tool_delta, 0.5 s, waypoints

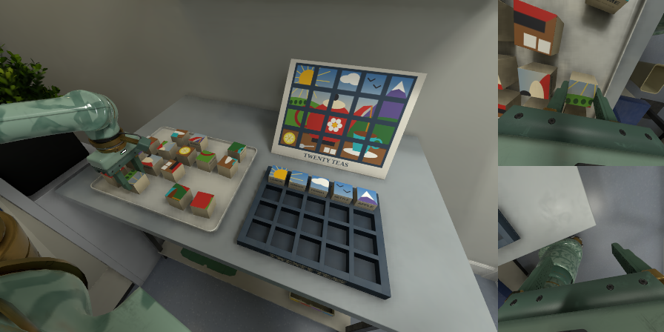R 366 371 -30, 0 100 0, 87 0 -50, 110. L -325 409 358, 0 100 0, -34 0 -94, 45. Base. Head 30 45. Camera 450, 0 71 71, 100 0 0

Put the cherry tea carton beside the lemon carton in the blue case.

R500500500 L508498455500500497496
